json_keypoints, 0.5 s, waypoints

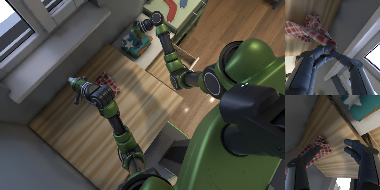R 587 -310 967, 21 39 -90, -57 -70 -44, 60, tips 0 -39 145, 12 38 146, -12 38 146. L 596 67 1107, 61 -11 -78, 76 35 54, 0, tips 0 2 140, 12 -10 145, -12 -2 143. Base. Camera 181 133 1918, 15 -24 -96, -79 -61 3
{"right": {"points": [562.4, -356.7, 1074.4, 610.0, -281.7, 984.4, 564.8, -337.5, 949.4], "thumb": [0.0, -39.2, 145.1], "index": [11.5, 37.8, 146.4], "middle": [-11.5, 37.9, 146.4]}, "left": {"points": [522.9, 80.6, 1200.9, 603.9, 71.0, 1112.4, 588.7, 63.9, 1101.5], "thumb": [0.0, 2.4, 140.5], "index": [11.5, -9.6, 145.2], "middle": [-11.5, -2.4, 142.7]}, "base": [0.0, 0.0, 0.000]}

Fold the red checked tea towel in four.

{"right": {"points": [558.9, -361.5, 1075.8, 605.4, -275.1, 995.8, 549.3, -318.2, 957.2], "thumb": [0.0, -39.4, 145.1], "index": [11.5, 37.5, 146.4], "middle": [-11.5, 38.6, 146.2]}, "left": {"points": [502.5, 108.5, 1244.3, 597.0, 100.8, 1170.0, 583.9, 93.6, 1156.7], "thumb": [0.0, -11.5, 132.3], "index": [11.5, 8.3, 137.0], "middle": [-11.5, 6.9, 137.6]}, "base": [0.0, -0.1, 0.000]}
